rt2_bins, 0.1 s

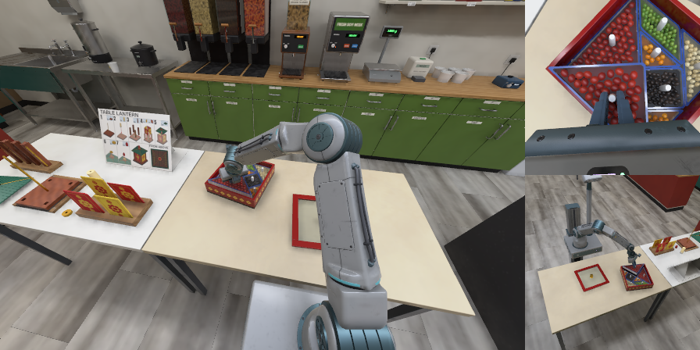R 557 395 950, 36 25 -90, 56 -83 -1, 13. Base. Camera 4 164 1566, 70 12 -71, 17 -99 0

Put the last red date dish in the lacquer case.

0 128 128 124 128 128 128 254 128 128 128
